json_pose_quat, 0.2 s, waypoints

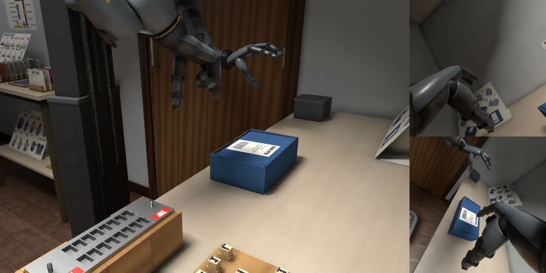R 340 -198 216, 13 -3 -99, 50 87 3, 70, tips 17 -12 122, 29 104 124, 6 44 75, -13 40 66. L 411 188 219, 81 -24 -54, -52 14 -84, 96, tips 17 12 122, 29 -103 124, 6 -106 125, -18 -103 122. Base. Camera 577 -831 376, -32 88 -34, 94 33 -1
{"right": {"position": [0.340, -0.198, 0.216], "rotation": [0.068, 0.257, 0.964, 0.000], "gripper": 0.070, "thumb": [0.017, -0.012, 0.122], "index": [0.029, 0.104, 0.124], "middle": [0.006, 0.044, 0.075], "ring": [-0.013, 0.040, 0.066]}, "left": {"position": [0.411, 0.188, 0.219], "rotation": [0.287, -0.529, 0.699, -0.386], "gripper": 0.096, "thumb": [0.017, 0.012, 0.122], "index": [0.029, -0.103, 0.124], "middle": [0.006, -0.106, 0.125], "ring": [-0.018, -0.103, 0.122]}, "base": [0.000, 0.000, 0.000]}

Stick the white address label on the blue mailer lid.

{"right": {"position": [0.337, -0.200, 0.217], "rotation": [0.067, 0.257, 0.964, -0.002], "gripper": 0.071, "thumb": [0.017, -0.013, 0.122], "index": [0.029, 0.105, 0.123], "middle": [0.006, 0.044, 0.074]}, "left": {"position": [0.411, 0.189, 0.221], "rotation": [0.287, -0.529, 0.699, -0.387], "index": [0.029, -0.106, 0.123], "middle": [0.006, -0.107, 0.124], "ring": [-0.018, -0.107, 0.121]}}
